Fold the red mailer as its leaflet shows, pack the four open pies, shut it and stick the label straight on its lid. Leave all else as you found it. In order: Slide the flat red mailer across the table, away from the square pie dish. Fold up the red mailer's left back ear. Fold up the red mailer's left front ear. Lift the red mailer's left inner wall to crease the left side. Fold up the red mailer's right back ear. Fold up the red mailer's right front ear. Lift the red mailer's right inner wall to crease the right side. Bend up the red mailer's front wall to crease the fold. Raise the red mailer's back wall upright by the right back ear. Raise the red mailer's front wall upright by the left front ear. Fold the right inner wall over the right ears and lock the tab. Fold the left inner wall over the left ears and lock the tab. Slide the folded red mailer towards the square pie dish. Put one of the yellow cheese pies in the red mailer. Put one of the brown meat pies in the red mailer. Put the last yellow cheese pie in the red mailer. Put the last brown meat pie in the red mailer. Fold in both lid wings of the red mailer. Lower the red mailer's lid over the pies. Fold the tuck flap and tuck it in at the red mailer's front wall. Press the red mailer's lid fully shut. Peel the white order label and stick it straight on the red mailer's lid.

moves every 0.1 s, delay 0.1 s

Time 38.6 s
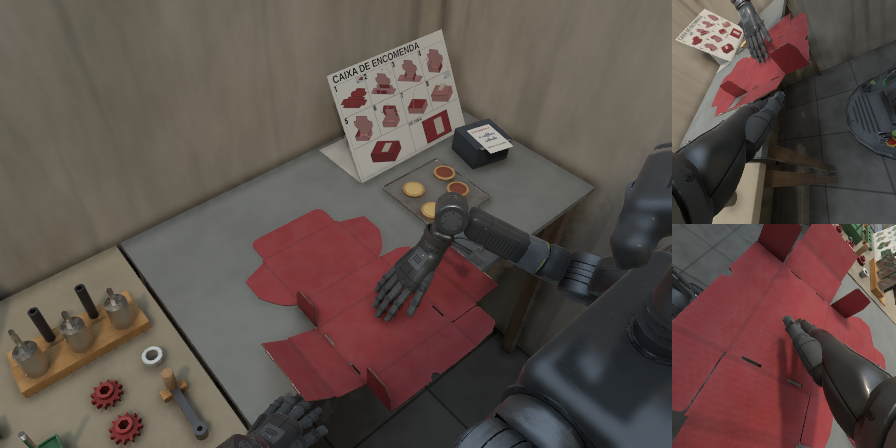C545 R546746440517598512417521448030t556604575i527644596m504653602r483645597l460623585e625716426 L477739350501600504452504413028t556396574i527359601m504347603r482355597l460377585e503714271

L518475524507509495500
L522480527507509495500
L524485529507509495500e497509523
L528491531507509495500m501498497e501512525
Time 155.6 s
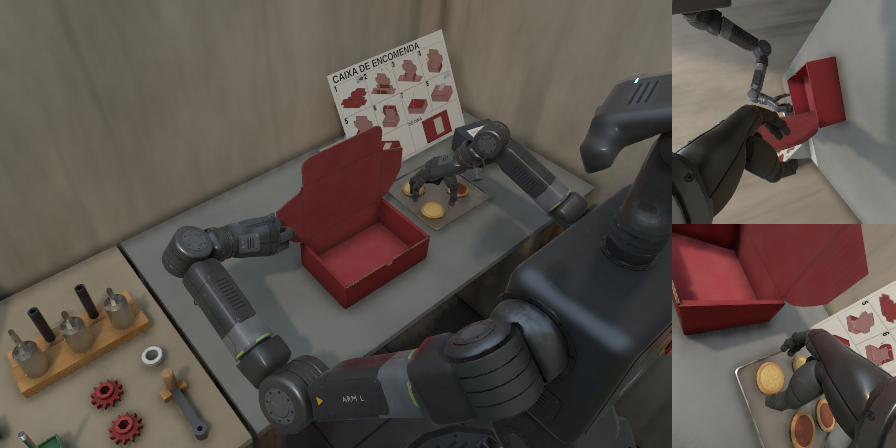C545 R562735509500600502405500530074t515502625i524591626m506592626r490540566l478539559e641716458 L462703450512548587401502513040t515481624i524426625m506426625r490460566l478460559e482698360

L491494504508507501500
hold
hold
hold
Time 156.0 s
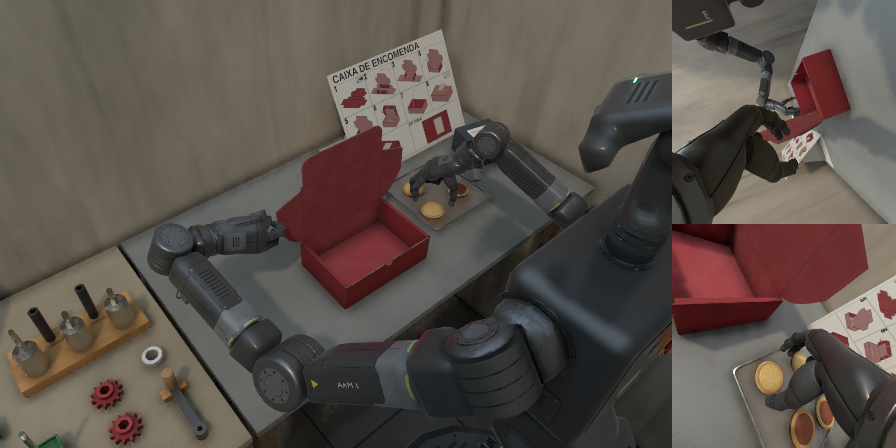C545 R561736509500600502405500530074t515502625i524591626m506592626r490540566l478539559e641716458 L460701451517542589402500519040t515481624i524426625m506426625r490460566l478460559e480695364

hold
hold
R501499499 L501499500
L502498499
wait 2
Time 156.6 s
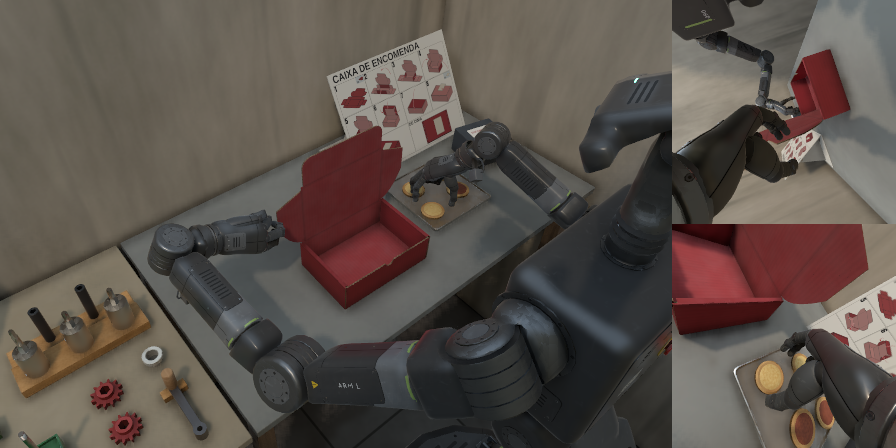C545 R562736508500600502405500530074t515502625i524591626m506592626r490540566l478539559e641716458 L460701451517542589402500519040t515481624i524426625m506426625r490460566l478460559e481695363

hold
R502509500
R502518500
R502522500
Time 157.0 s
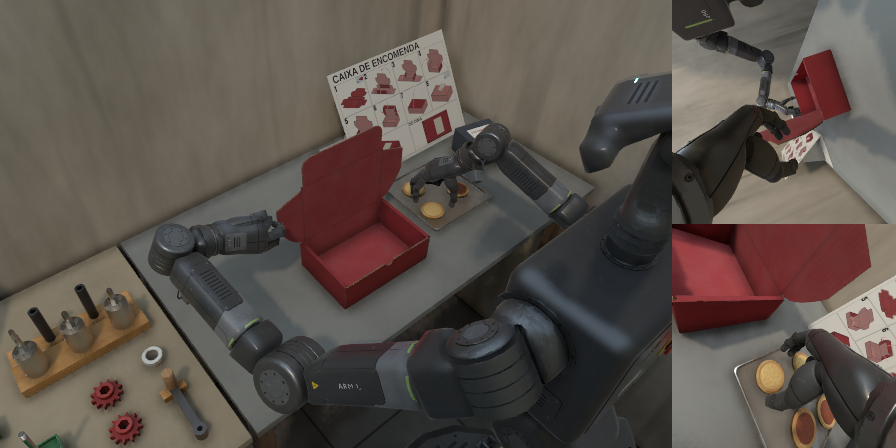C545 R562739509500600502405500530074t515502625i524591626m506592626r490540566l478539559e642717457 L460701451517542589402500519040t515481624i524426625m506426625r490460566l478460559e481695363

R501517500
R500510499
R500504499
hold
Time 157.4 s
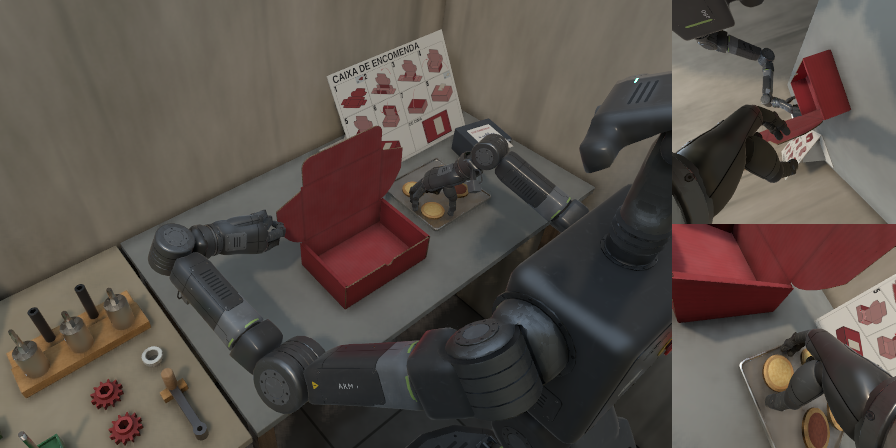C545 R562744509500600502405500530074t515502625i524591626m506592626r490540566l478539559e642718455 L460701451517542589402500519040t515481624i524426625m506426625r490460566l478460559e481695363

Ri500499500m500497500
Rt500503500i500496500m500495500
hold
Ri500496500m500495500
Rt500503500i500496500m500495500
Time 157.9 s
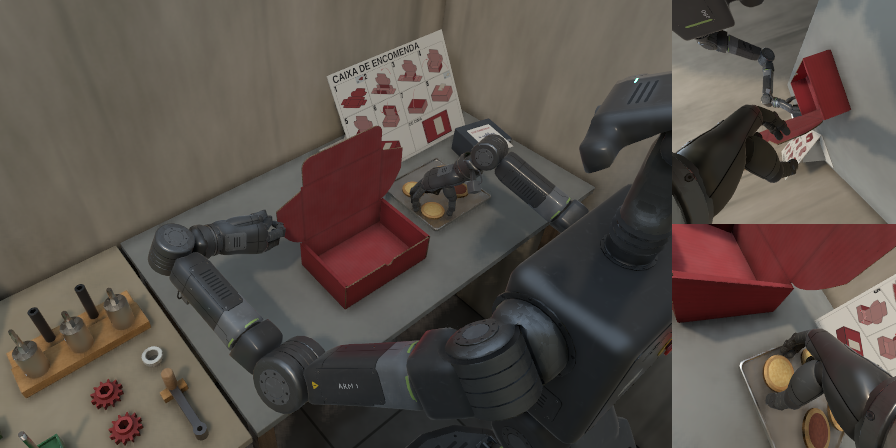C545 R562744509500600502405500530067t515505625i524587626m506587626r490540566l478539559e642718455 L460701451517542589402500519040t515481624i524426625m506426625r490460566l478460559e481695363

Ri500496500m500495500
Rt500503500i500496500m500495500
Rt500503500i500496500m500495500
Ri500495500m500495500
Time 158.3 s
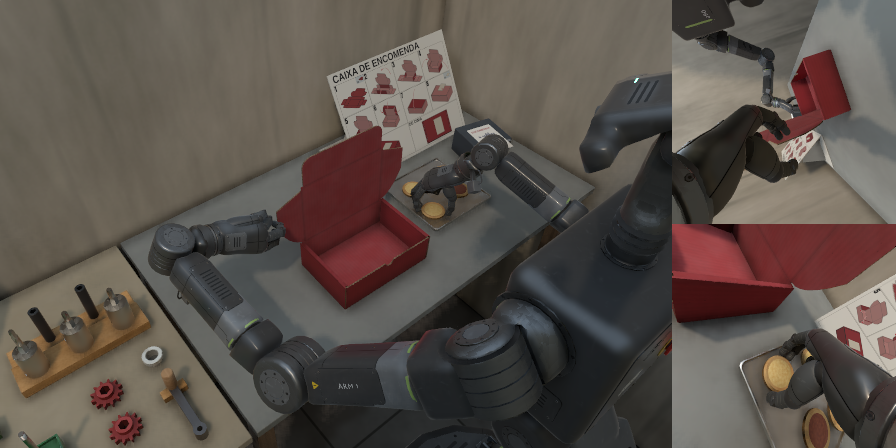C545 R562744509500600502405500530059t515507625i524582626m506581626r490540566l478539559e642718455 L460701451517542589402500519040t515481624i524426625m506426625r490460566l478460559e481695363

Rt500499500i500495500m500498500
Ri500495500m500500499
Ri500495500
Rt500499500i500499500m500499500
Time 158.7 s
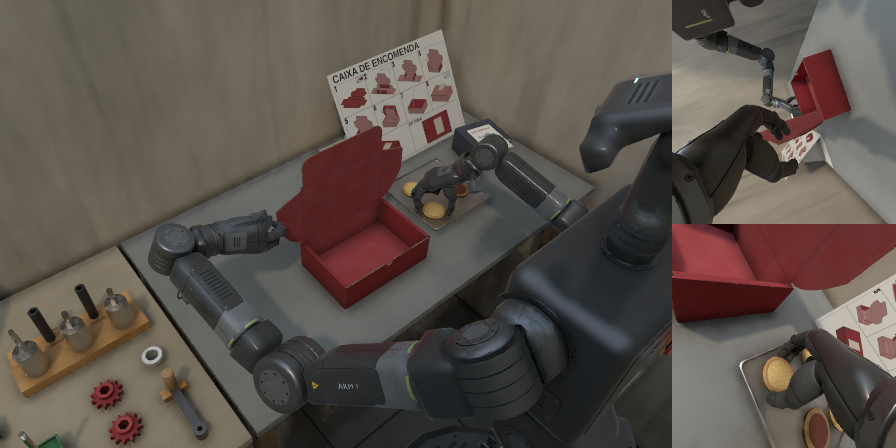C545 R562744509500600502405500530058t515505625i524577626m506580625r490540566l478539559e642718455 L460701451517542589402500519040t515481624i524426625m506426625r490460566l478460559e481695363

Rt501505500i500498500m500497500r500500499l501500499
Rt501508500m500496500r500500497l501500497
Ri499497499
Ri499496499m500496499r500500497
Ri499495499r500500497l500500498
Rl500500498
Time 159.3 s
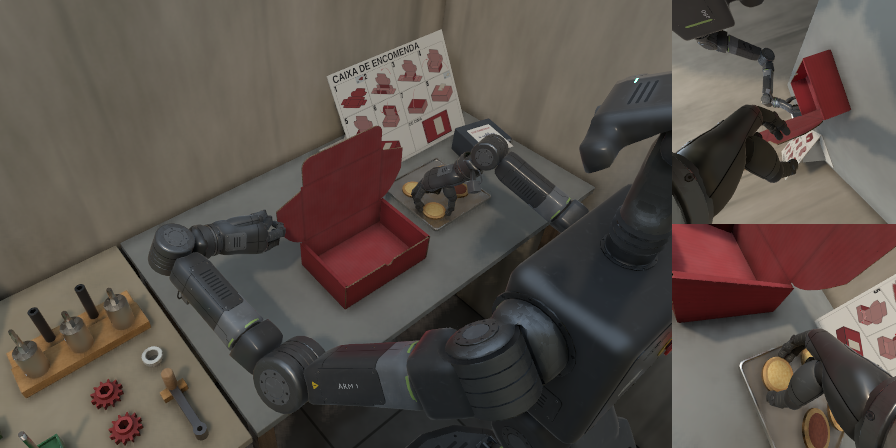C545 R562744509500600502405500530055t515507625i524577625m506577625r490540563l479539557e642718455 L460701451517542589402500519040t515481624i524426625m506426625r490460566l478460559e481695363

Rt500507500i500496500r500500497l500501498
R501495499
R501489499
R501480500500496500500r500501498l500501499
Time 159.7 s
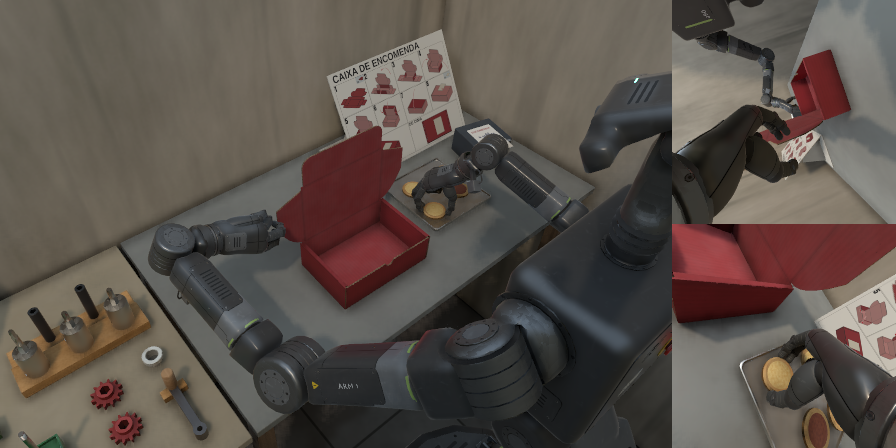C545 R562743508500600502405500530053t515508625i524576626m506576625r490540560l479540554e642717455 L460701451517542589402500519040t515481624i524426625m506426625r490460566l478460559e481695363

R500472499500490500500
R499469495500484500500
R497474489500481500500
R496479484500480500500r500501499l500500499
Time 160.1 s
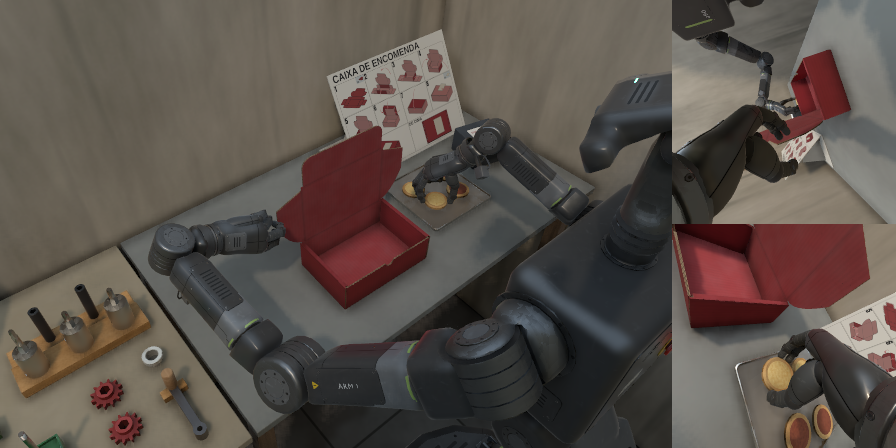C545 R561732507500600502401500512053t515508625i524576626m506576625r490541559l478541553e641713461 L460701451517542589402500519040t515481624i524426625m506426625r490460566l478460559e481695363

R495481482500480500500
R495481482500480500500
R494482482500480500500t500507500m500496500
R492483482500481500500
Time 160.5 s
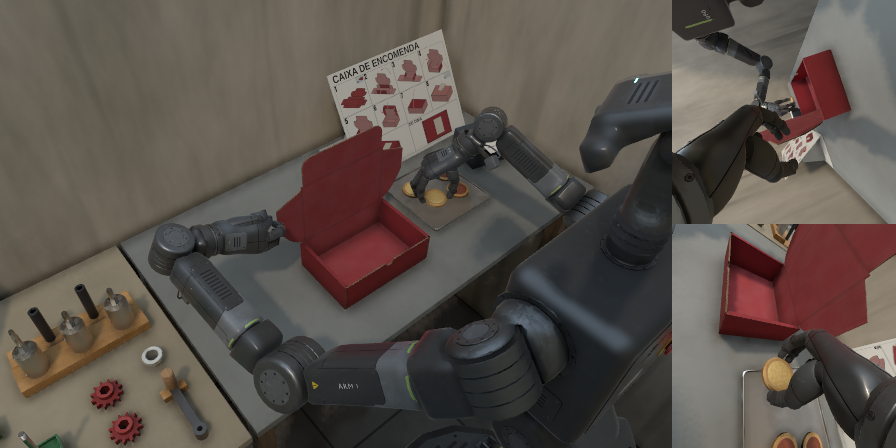C545 R559725500500600502401500485052t515508625i524576626m506576625r490542558l478541552e639709465 L460701451517542589402500519040t515481624i524426625m506426625r490460566l478460559e481695363

R487484480500481500500
R477488477501482501500e475496504
R466493474502483501500e467498500
R457497472503484502500
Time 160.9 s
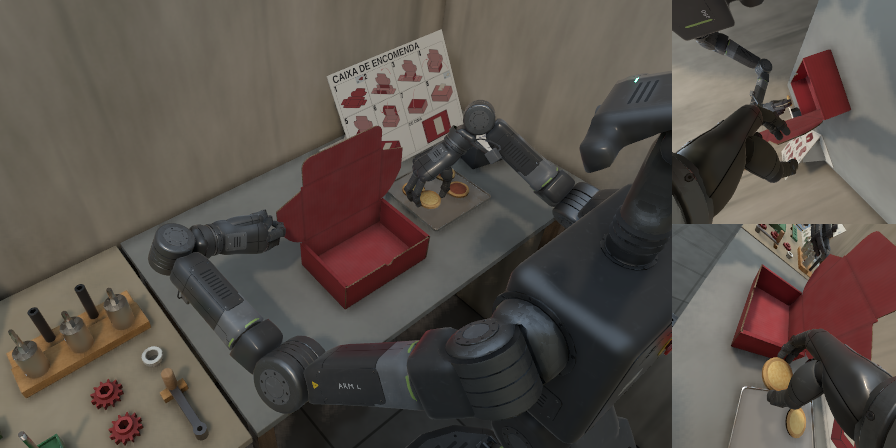C545 R550721492498600504408500461052t515509625i524575626m506576625r490542558l478541552e630708467 L460701451517542589402500519040t515481624i524426625m506426625r490460566l478460559e481695363

R454497471504484502500
R454498471503485502500
R455499472503487502500
R455503473502491502500
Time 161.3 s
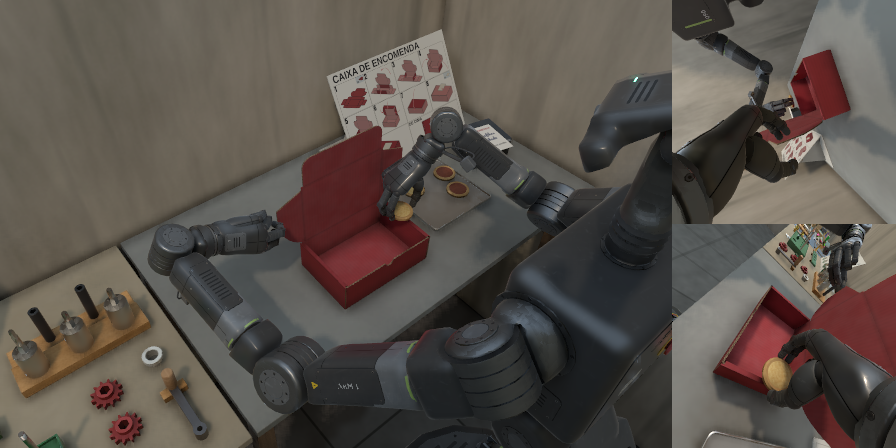C545 R532721481495600507418500443052t515509625i524575626m506575625r490542558l478541552e615705466 L460701451517542589402500519040t515481624i524426625m506426625r490460566l478460559e481695363

R456508474e469494494
R455512474e471492495
R456513475
R462518479500500501500
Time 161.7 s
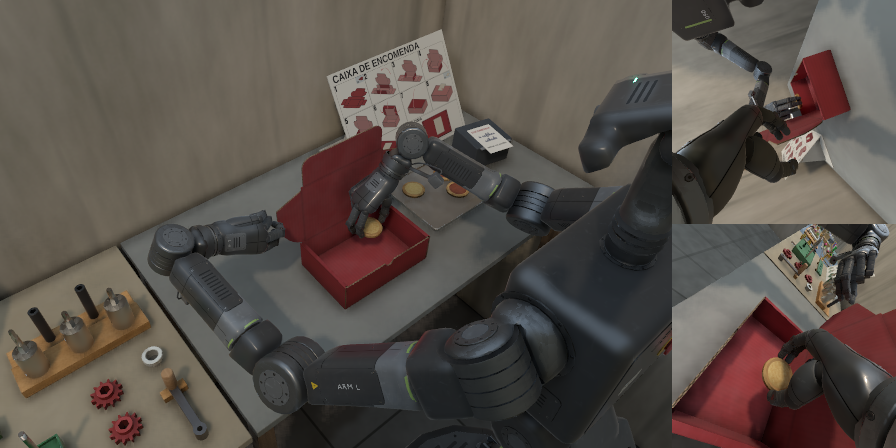C545 R513725471494600508420500440052t515509625i524575626m506575625r490542558l478541552e603703463 L460701451517542589402500519040t515481624i524426625m506426625r490460566l478460559e481695363

R471526484
R481532490
R488533494
R494528497
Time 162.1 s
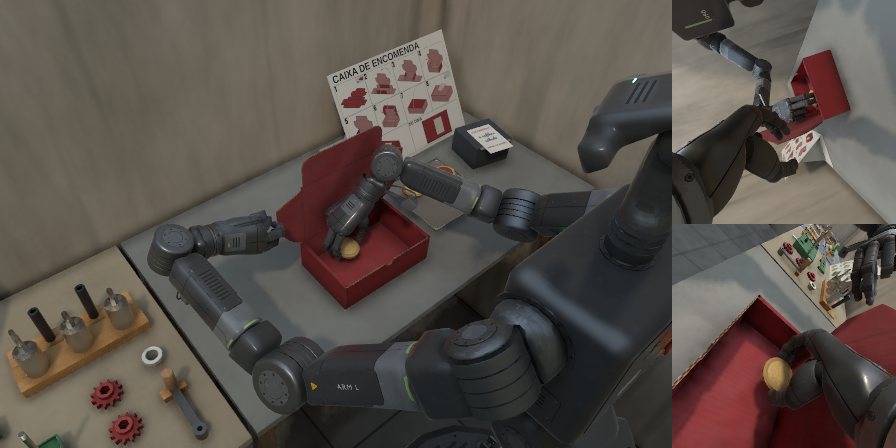C545 R504737466494600508420500440052t515509625i524575626m506575625r490542558l478541552e596704458 L460701451517542589402500519040t515481624i524426625m506426625r490460566l478460559e481695363

R498523498
R501516499t500503500i500498500m500499500
Rt500501500i500500501m500499500
Rt500499500i500501500m500501500
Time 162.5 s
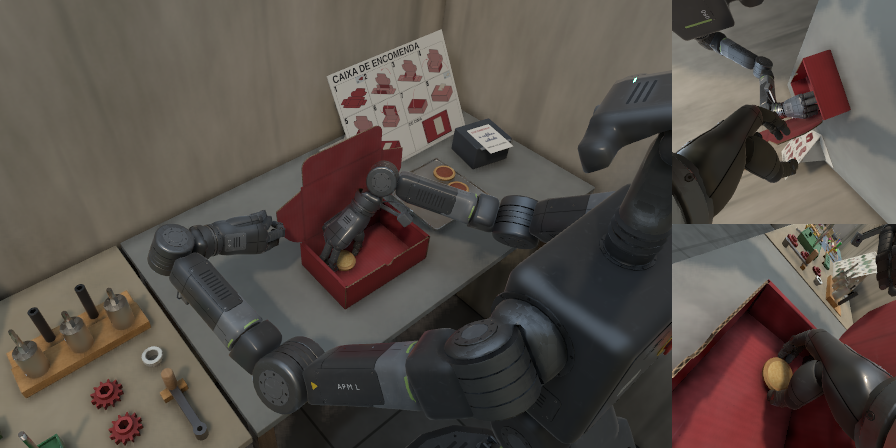C545 R503744466494599508420500440052t515508625i524576626m506576626r490542558l478541552e596706456 L460701451517542589402500519040t515481624i524426625m506426625r490460566l478460559e481695363

Rt500498500i500502500m500502500
Rt500497500i500502499m500503500
Rt500497500i500503500m500503500
Rt500492500i500512500m500512500r500500502l500499502
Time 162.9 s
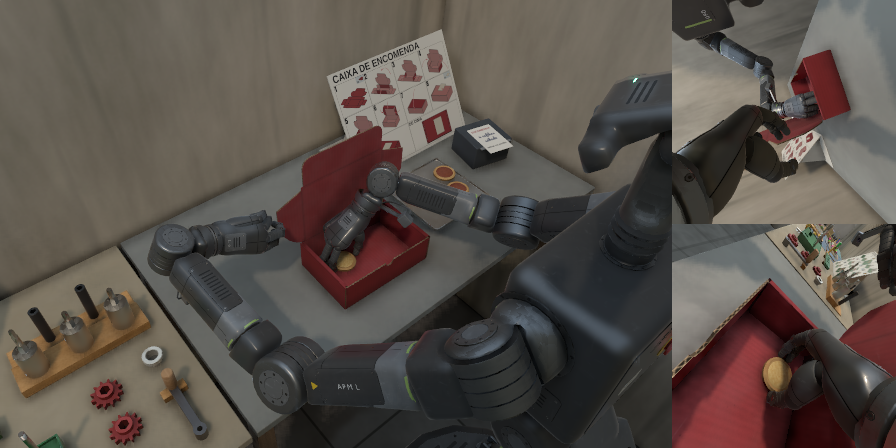C545 R503744466494599508420500440058t515506625i524578626m507579626r490542558l478541552e596706456 L460701451517542589402500519040t515481624i524426625m506426625r490460566l478460559e481695363

Rt500494500i500512500m500512500l501498503
Rt500497500r500499506l501499505
R501499500t500502500
Rr500499505l500500503
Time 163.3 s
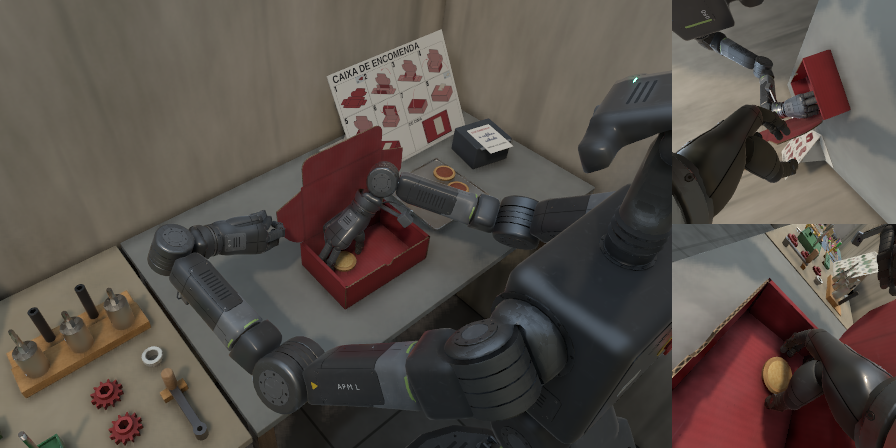C545 R503744466494599508420500440074t515501625i524590626m507590626r490541563l479539557e596706456 L460701451517542589402500519040t515481624i524426625m506426625r490460566l478460559e481695363

Rl500500502
hold
Rr500500501l500500501
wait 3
R502499500
hold
hold
R502483500
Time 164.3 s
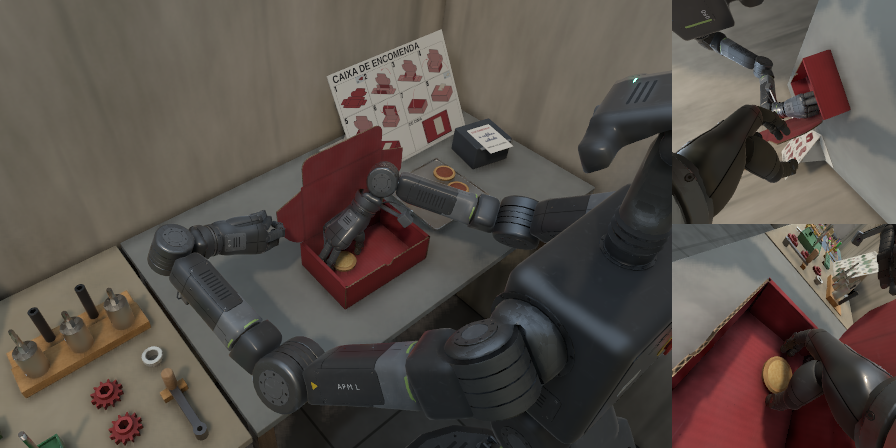C545 R503744466494599508420500440073t515503625i524590626m507590626r490540566l478539559e596706456 L460701451517542589402500519040t515481624i524426625m506426625r490460566l478460559e481695363

R503468500
R509455503
R519456507
R530462515
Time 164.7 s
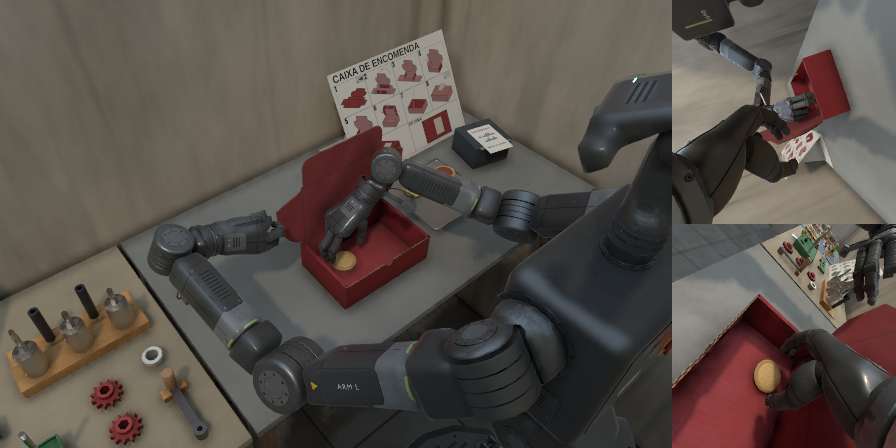C545 R506730467493599508420500440073t515503625i524590626m507590626r490540566l478539559e598703460 L460701451517542589402500519040t515481624i524426625m506426625r490460566l478460559e481695363

R539474520e530493524
R545483523e537494524
R547486525t500499500i500503500m500502500
R547489525499502499500
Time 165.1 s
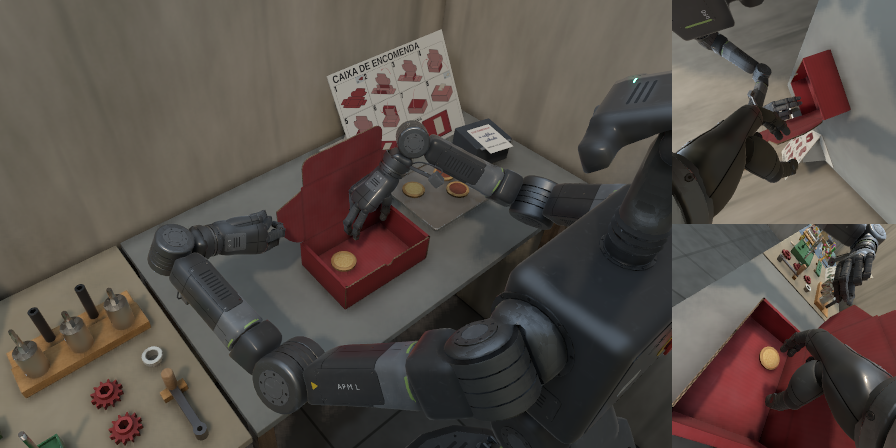C545 R522721476493599508420500440073t515502625i524590626m507591626r490540566l478539559e612701469 L460701451517542589402500519040t515481624i524426625m506426625r490460566l478460559e481695363

R547492525499505499500
R547495526498509498500
R547498527496513498500
R546500527496515497500
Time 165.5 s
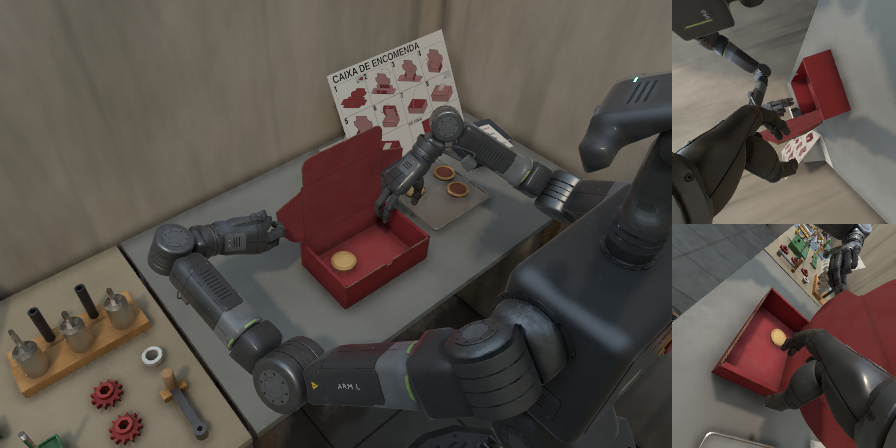C545 R540719486496600506414499449076t515502625i524593626m507592626r490540566l478539559e627702472 L460701451517542589402500519040t515481624i524426625m506426625r490460566l478460559e481695363

R547502527496515497500
R543505530497514498500
R537508531498512499500
R532512534499511499500
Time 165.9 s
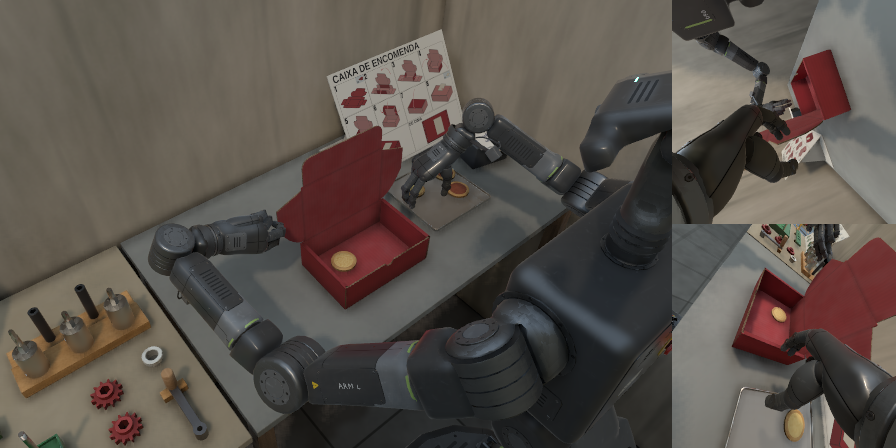C545 R557722497499600502406500467076t515502625i524593626m507592626r490540566l478539559e641702472 L460701451517542589402500519040t515481624i524426625m506426625r490460566l478460559e481695363

R530515535500510499500
R529516537500511500500
R528516536500510500500
R528515536500510500500
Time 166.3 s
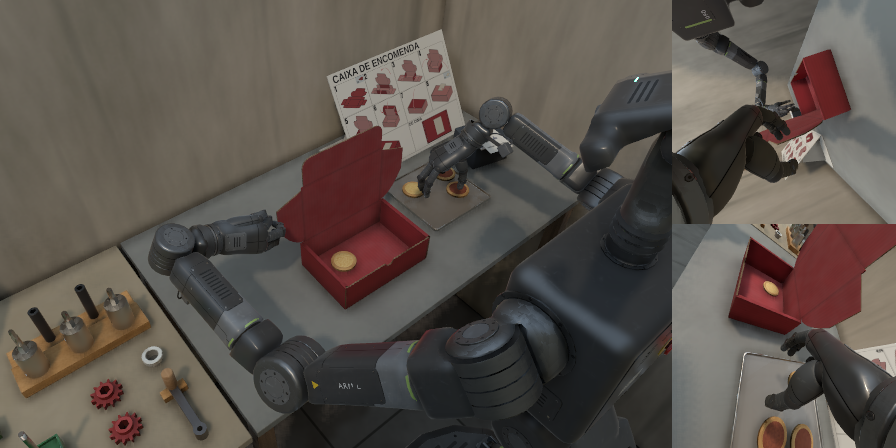C545 R569728512500600501402500481076t515502625i524593626m507592626r490540566l478539559e648701471 L460701451517542589402500519040t515481624i524426625m506426625r490460566l478460559e481695363

R528515535500510500500
R528515536501511500500
R526514533501510500500
R517509522
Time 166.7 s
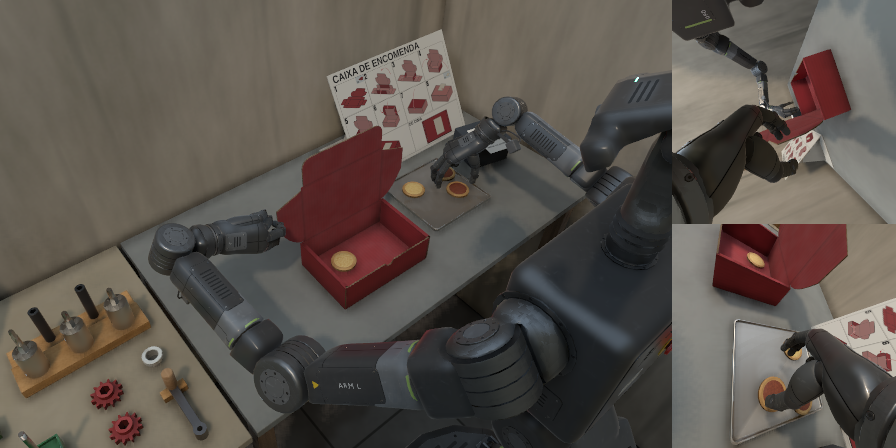C545 R580734526500600501400500494076t515502625i524593626m507592626r490540566l478539559e652699471 L460701451517542589402500519040t515481624i524426625m506426625r490460566l478460559e481695363

R508503509
hold
hold
hold
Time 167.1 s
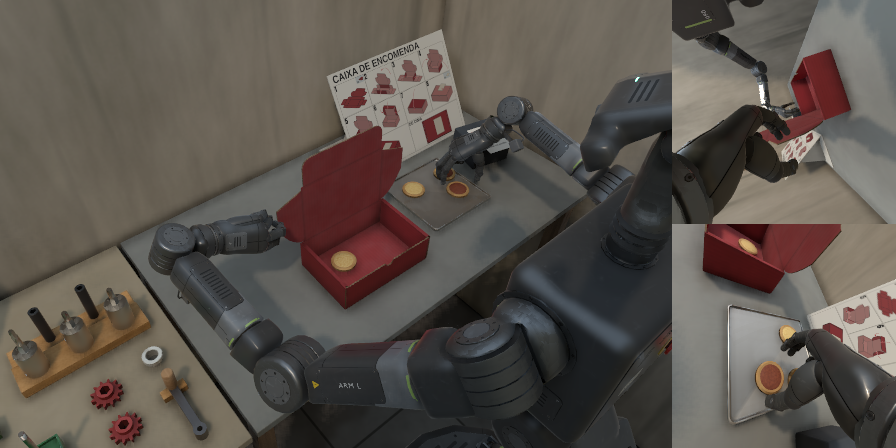C545 R581735528500600502400500496076t515502625i524593626m507592626r490540566l478539559e652699471 L460701451517542589402500519040t515481624i524426625m506426625r490460566l478460559e481695363

hold
R500499499
R499499498
hold
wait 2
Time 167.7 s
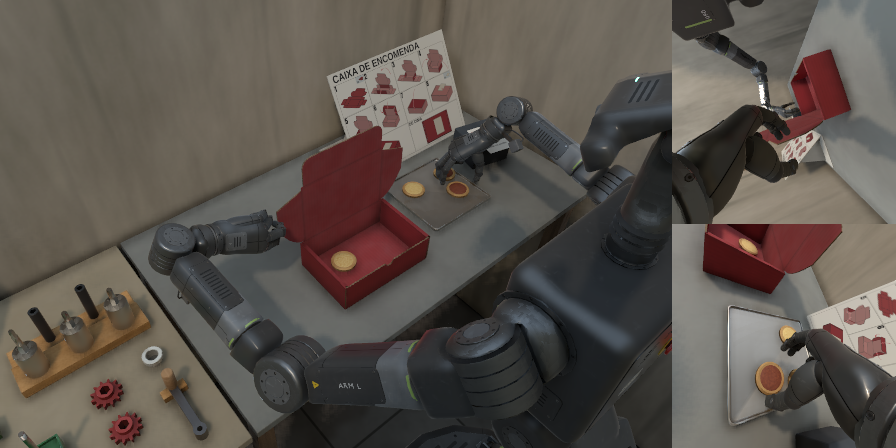C545 R581735528500600502400500496076t515502625i524593626m507592626r490540566l478539559e652699471 L460701451517542589402500519040t515481624i524426625m506426625r490460566l478460559e481695363

R500509500
R500519501
R500522501
R500517500500501500500
